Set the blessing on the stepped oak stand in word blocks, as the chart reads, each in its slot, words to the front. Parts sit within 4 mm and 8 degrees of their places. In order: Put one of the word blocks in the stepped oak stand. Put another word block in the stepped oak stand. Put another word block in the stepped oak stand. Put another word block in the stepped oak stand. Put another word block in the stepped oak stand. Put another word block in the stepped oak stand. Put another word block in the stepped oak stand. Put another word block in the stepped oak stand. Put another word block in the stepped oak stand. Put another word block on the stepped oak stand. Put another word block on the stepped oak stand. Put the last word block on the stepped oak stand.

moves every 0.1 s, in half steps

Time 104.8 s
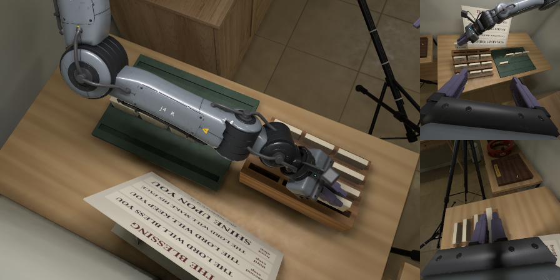C570 R559702288568564464453500412012e442638338 L578649371439563452435495576094e620593479

R522532493
R502524498
hold
hold
hold
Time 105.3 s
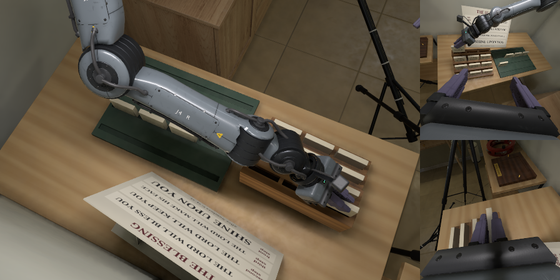C570 R562706287567564464453500412012e447638338 L578649371439563452435495576094e620593479

hold
hold
R500506500
R500512502
R500512502
R500510500
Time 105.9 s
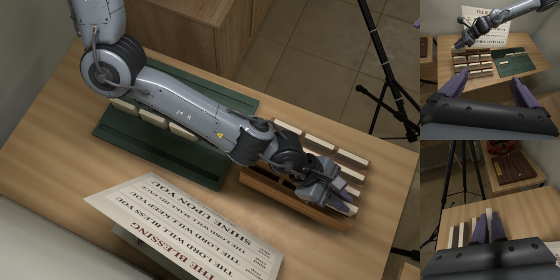C570 R562708287567564464453500412012e447638338 L578649371439563452435495576094e620593479

R500510500
R500512500
R500516500
R500514500
R500508500
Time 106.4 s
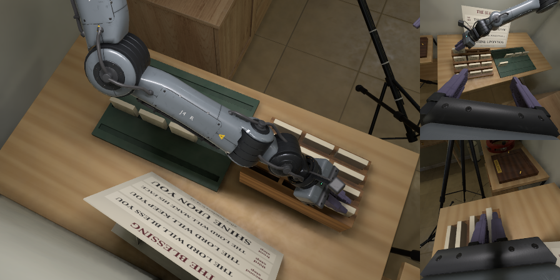C570 R562712287567564464453500412012e449639339 L578649371439563452435495576094e620593479

hold
hold
R500500500500500500519
hold
hold
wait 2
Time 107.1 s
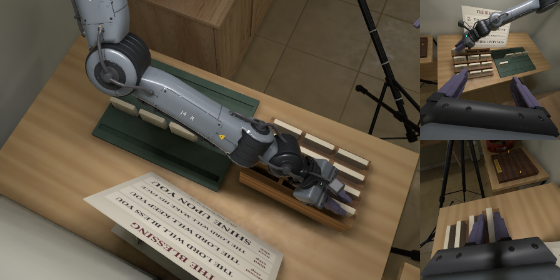C570 R562712287567564464453500412028e449639339 L578649371439563452435495576094e620593479

hold
hold
hold
R492478505
R481460511
R450468525
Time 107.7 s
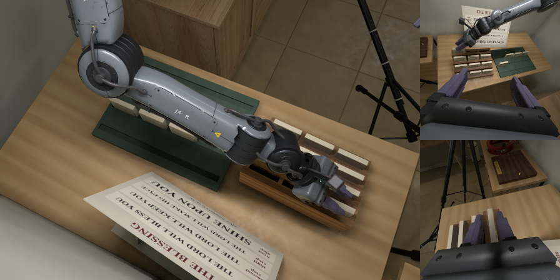C570 R560707288567564464453500412031e445638339 L578648371439563452435495576094e620593479

R423484543e405500514
R407498552e399496523
R405506554e403488520
R407510552e407480520
R405514554500498500500e413476520
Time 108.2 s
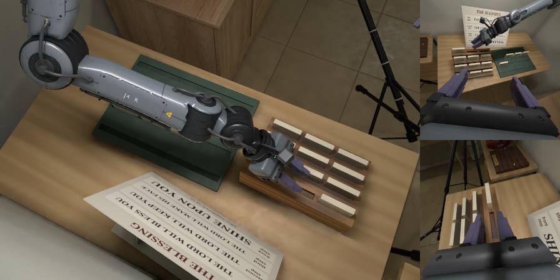C570 R536706302567565464453500412031e418636343 L578649371439563452435495576094e620593479

R405514554502498502500
R405514552
R407512552500498502500
R407514554
R407514552
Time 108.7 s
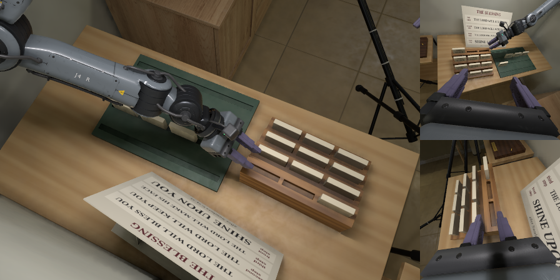C570 R509710317567566466454500411031e397625347 L578649371439563452435495576094e620593479

R405512552500498500500
R405512552500498502500
R407514554
R407514554502498502500
R407512552
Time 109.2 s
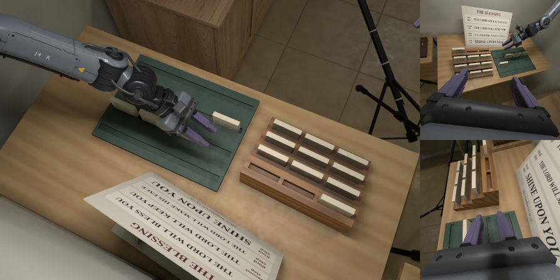C570 R483713332566567467456500410031e384612350 L578649371439563452435495576094e620593479

R407512550
R405514554500498502500
R405514554
R405512552
R407514554
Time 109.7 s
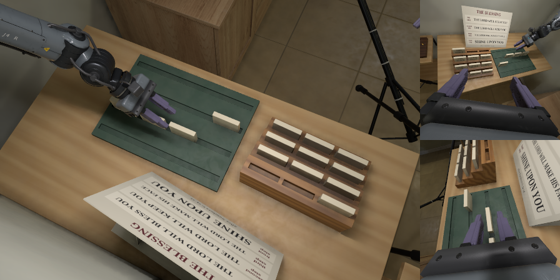C570 R456717347566568468457500410031e377604353 L578649371438563452435495576094e620593479

R407514552500500502500
R407514552
R407516552
R411524552
R423530545
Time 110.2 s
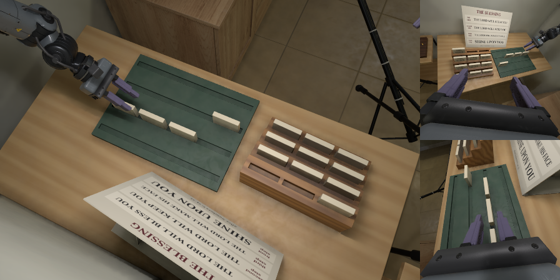C570 R430721361565569469457500410031e373602362 L578649371438563452435495576094e620593479

R450534529
R479534511500500500500
R494522502
R498508500
hold
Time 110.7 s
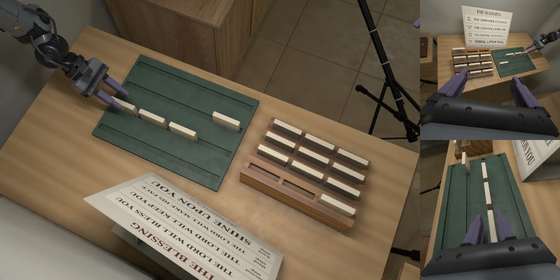C570 R423728365566569469457500410031e373607368 L578649371439563452435495576094e620593479

hold
R502512500
R500524500500500500492
R500526500
R500520498
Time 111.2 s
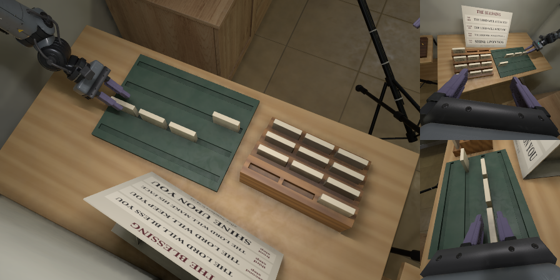C570 R423732365566569469457500410024e374610370 L578649371439563452435495576094e620593479

R500512498
hold
hold
R500500500500500500476
hold
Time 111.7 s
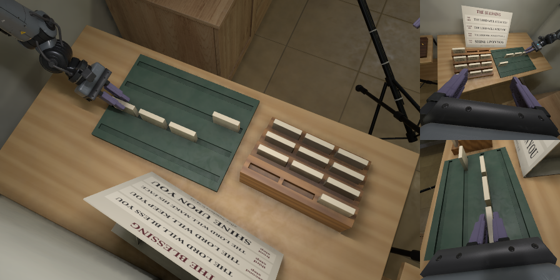C570 R423733365566569469457500410013e375612371 L578649371439563452435495576094e620593479

hold
hold
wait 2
R500476500
R500450500
R502428496
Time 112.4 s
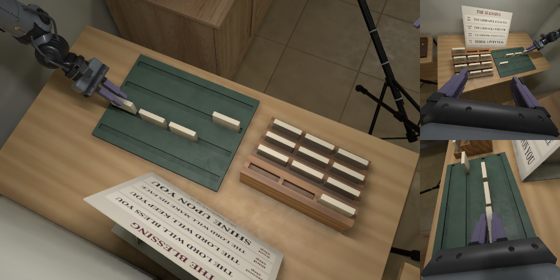C570 R423726365565569469457500410012e373607368 L578649371438563452435495576094e620593479

R516414493
R539418479
R560434464e510460435
R577456455
R585474450
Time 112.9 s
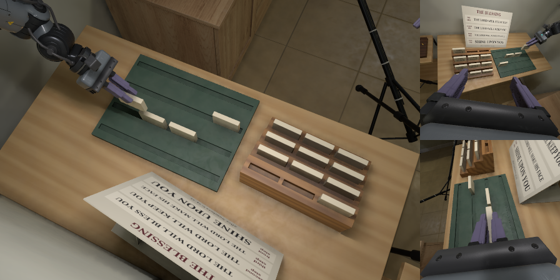C570 R438708357565569468457500410012e373594352 L578649371439563452435495576094e620593479

R589484452500502500500
R589490450
R589492450
R589492448500502500500
R589492450
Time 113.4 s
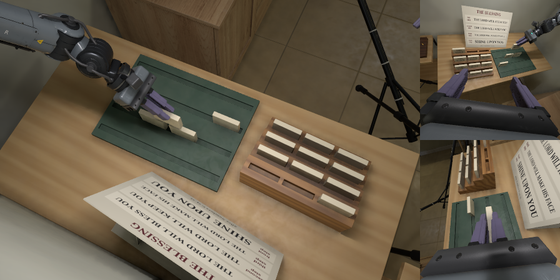C570 R463706343565569467455499411012e377597347 L578649371439563452435495576094e620593479

R589490450
R589490448
R589492448500502500500
R589492450
R587492452
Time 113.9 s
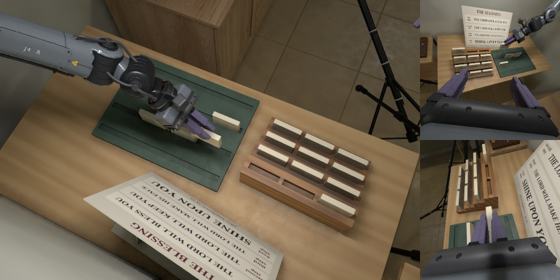C570 R488704329564569466454499411012e383607346 L578649371439563452435495576094e620593479

R587490448500502500500
R589492448
R589492450
R589490450498502500500
R589490450
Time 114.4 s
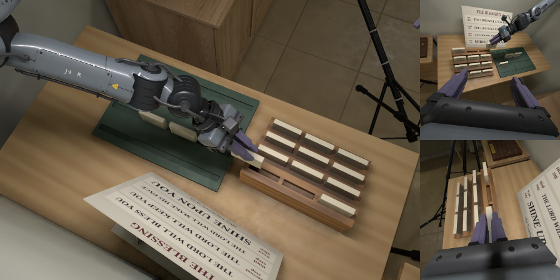C570 R513701314564568464453498412012e396622344 L578649371439563452435495576094e620593479

R589492450
R587494448
R587496450
R583504454
R573516459
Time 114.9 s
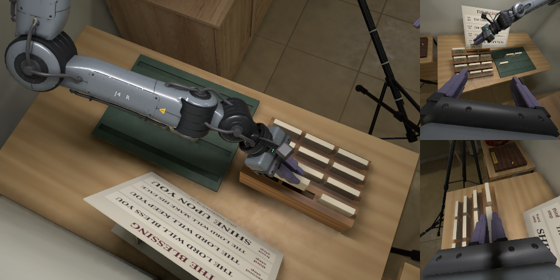C570 R537701300564568464453498412012e417633340 L578649371439563452435495576094e620593479

R544526475
R517530491
R502520498
R498506500
hold
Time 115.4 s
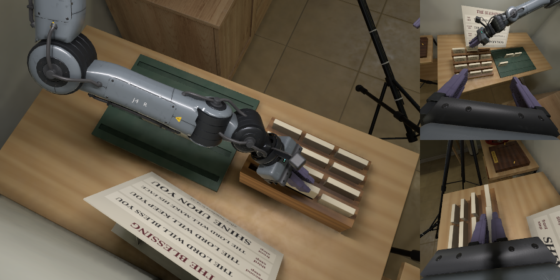C570 R541706298564568464453498412012e425636340 L578649371439563452435495576094e620593479

hold
R500506500
R500512500
R500512502
R500510500
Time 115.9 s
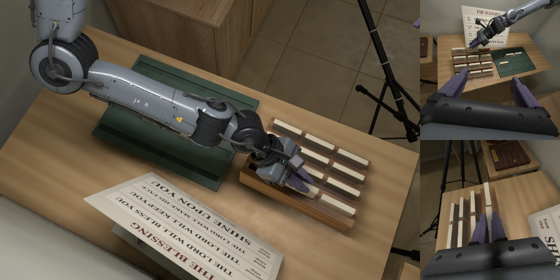C570 R541709298564568464453498412012e426636340 L578649371439563452435495576094e620593479

R500512500
R500514500
R500514500
R500514500
hold
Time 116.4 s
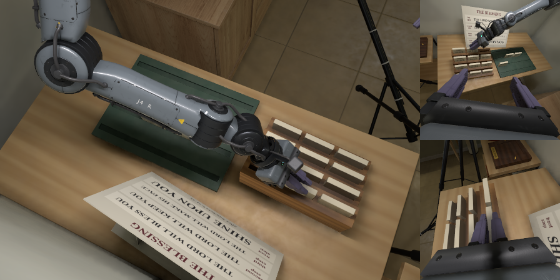C570 R541712298564568464453498412012e427637341 L578649371439563452435495576094e620593479

R500502500
hold
hold
R500500500500500500519
hold
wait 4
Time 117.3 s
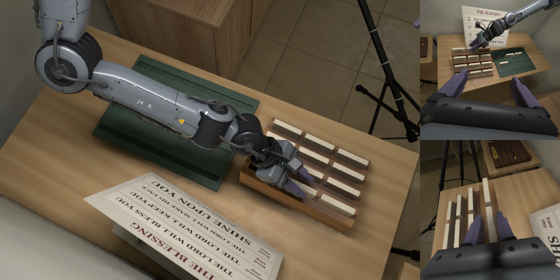C570 R541712298564568464453498412031e427637341 L578649371439563452435495576094e620593479

hold
hold
R492478505e484498503
R479460511
R448470527
R423488545
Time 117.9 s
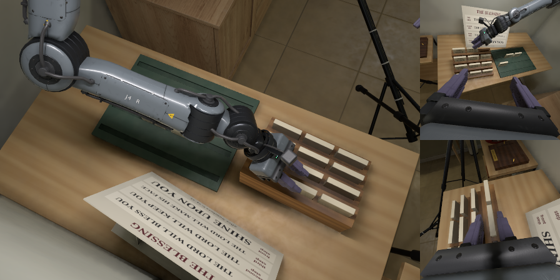C570 R536706301564568464452498412031e419635341 L579648371439563452435495576094e620593479

R409504556
R407512556502498500500
R407516554
R405518554500498500500
R406518558
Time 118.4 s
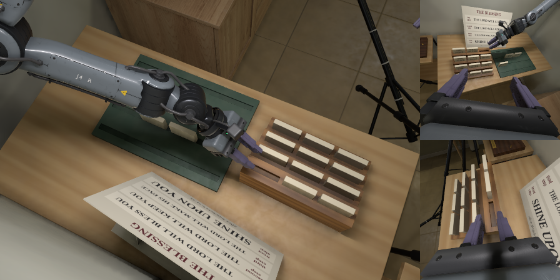C570 R510709317564569466454499411031e398624345 L578649371438563452435495576094e620593479

R407516556500498498500
R407518554
R407518554500498500500
R407518554500496500500e461464519
R407518556
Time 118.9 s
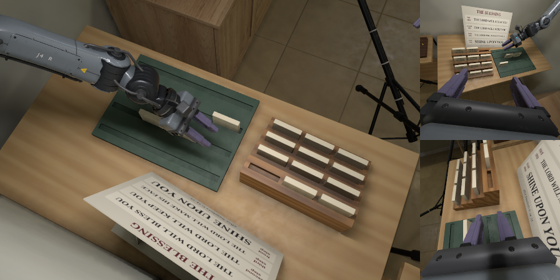C570 R484714332565569468456499410031e384613349 L578648371439563452435495576094e620593479

R407518556
R407518554500498500500
R407520554
R407522554
R413528552
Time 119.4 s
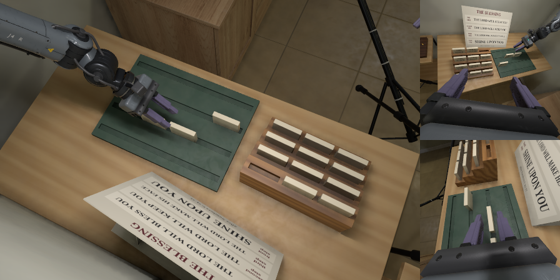C570 R457719348566569469457500410031e378606355 L578649371438563452435495576094e620593479

R425532545
R450538531
R479538513
R496522502
R498506500
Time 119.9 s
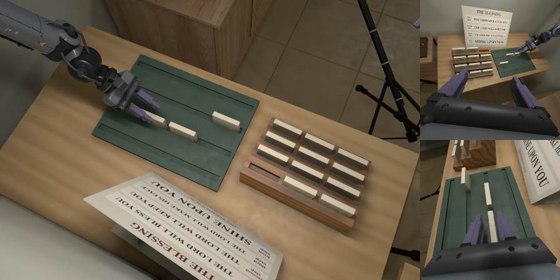C570 R446728355566568468457500410031e377610361 L578649371439563452435495576094e620593479

hold
R500500500
R502502500
R500512500
R500522500500500500492
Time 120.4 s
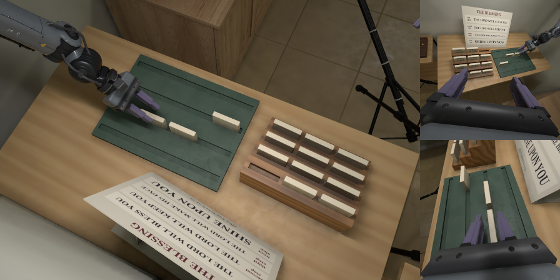C570 R446730355566568468457500410031e377611362 L578649371439563452435495576094e620593479

R500524500
R500522500
R500512500
hold
hold
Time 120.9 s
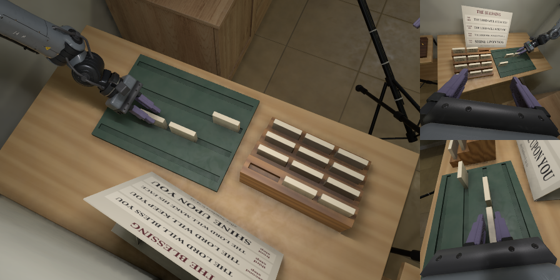C570 R446733355566569468457500410023e379614364 L578649371439563452435495576094e620593479

R500500500500500500476
hold
hold
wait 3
R500478500
R500452500
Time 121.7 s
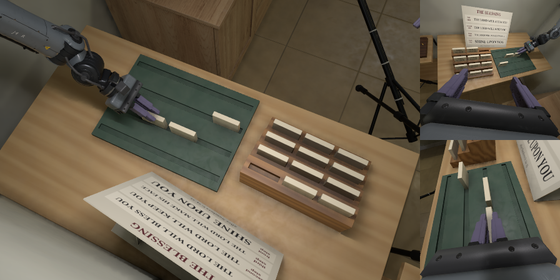C570 R446731355566569468457500410012e378613363 L578649371439563452435495576094e620593479

R502428496
R512414493
R535418480
R558432464500502498500
R575452453
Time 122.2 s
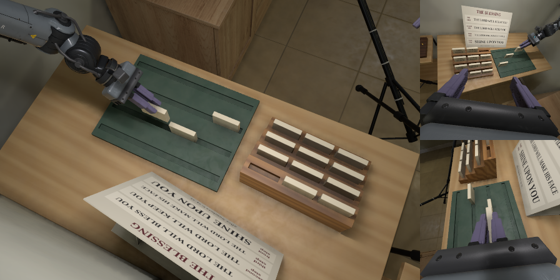C570 R453711350565569468456500410012e376599351 L578649371439563452435495576094e620593479

R583468450
R587480448500502500500
R587486448
R587486448502502500500
R587488446
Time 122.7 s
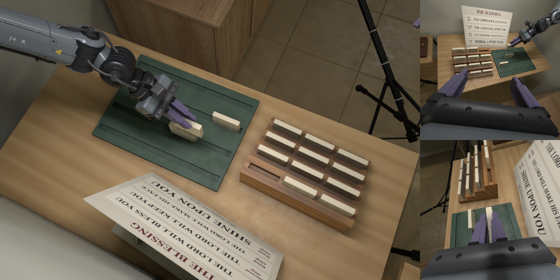C570 R477705336565569467455500411012e380603347 L578649371439563452435495576094e620593479

R587486446500502500500
R585486448
R585488448500502500500
R587488448
R587488448500502498500
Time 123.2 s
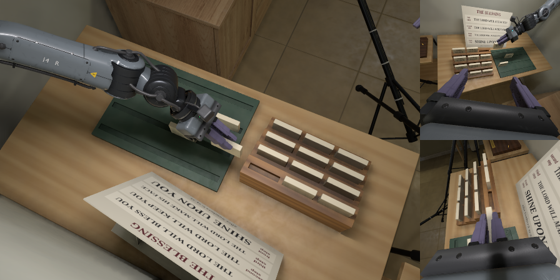C570 R501702321564569466453500412012e390615345 L578649371439563452435495576094e620593479

R585492448
R581502451
R573510455
R544522473
R515530491
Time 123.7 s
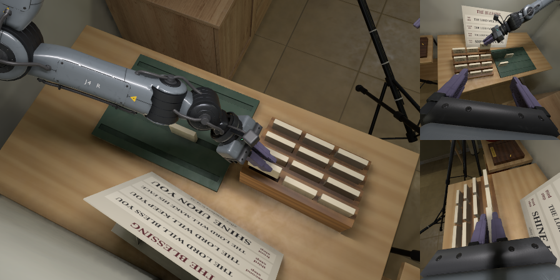C570 R521703309565568465452500412012e405628343 L579648371439563452435495576094e620593479

R502522500
hold
hold
hold
R498506502
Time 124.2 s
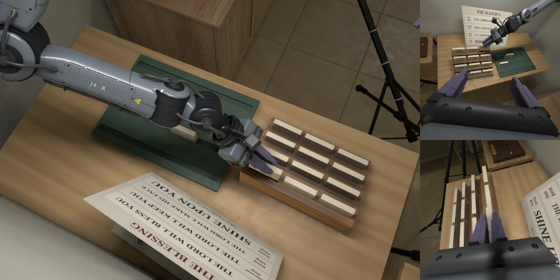C570 R521706309565568465452500412012e406629343 L578649371439563452435495576094e620593479

R498512500
R498512500
R500510500
R500512500
R500514500
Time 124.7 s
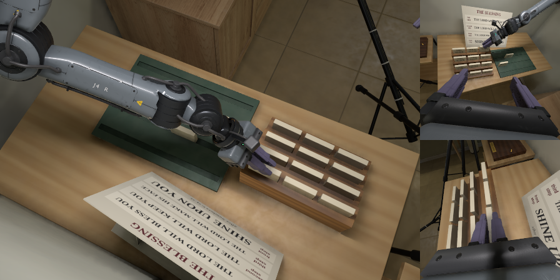C570 R521710309565568465452500412012e407630344 L578649371439563452435495576094e620593479

R500514500
R500514500
hold
R500502500
hold
hold
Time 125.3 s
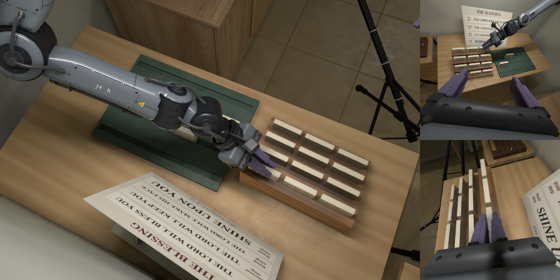C570 R521712309565568465452500412012e408631345 L578649371439563452435495576094e620593479

R500500500500500502519
hold
R500500500500500500500
hold
hold
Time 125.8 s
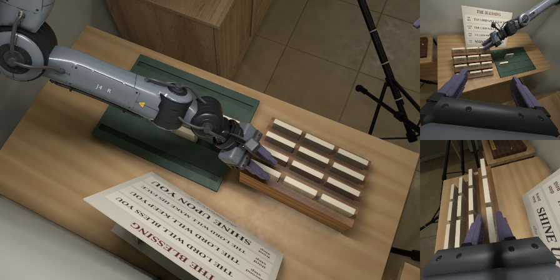C570 R521712309564568465452500412031e408631345 L578649371439563452435495576094e620593479

hold
hold
hold
R500474500
R496448502500500500528
R481428509
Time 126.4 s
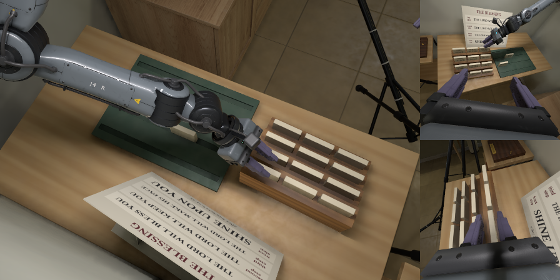C570 R520704310564568465452500412031e406629343 L578648371439563452435495576094e620593479

R461418521
R438430532e433432492
R421448541
R415466548
R419476543
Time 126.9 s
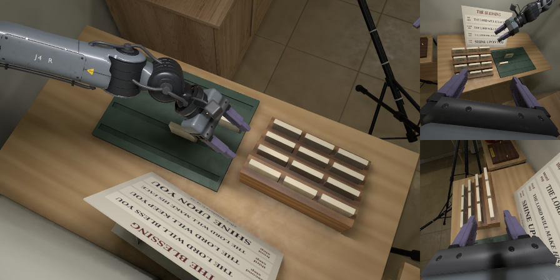C570 R501689320564569466452500412059e388609340 L578649371438563452435495576094e620593479

R434486536
R456492525
R479496511
hold
hold
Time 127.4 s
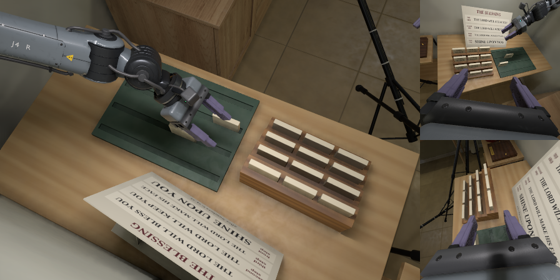C570 R493687325564568465452500412059e383598339 L578649371439563452435495576094e620593479

hold
hold
hold
hold
hold
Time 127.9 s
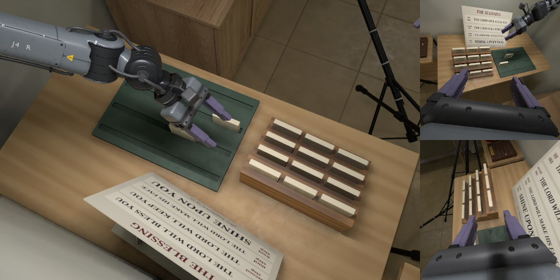C570 R493687324564568465452500412059e383599339 L578649371439563452435495576094e620593479

hold
hold
hold
hold
hold
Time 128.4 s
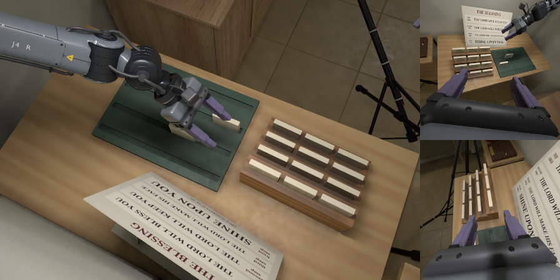C570 R493687324564568465452500412059e383599339 L578649371439563452435495576094e620593479

done
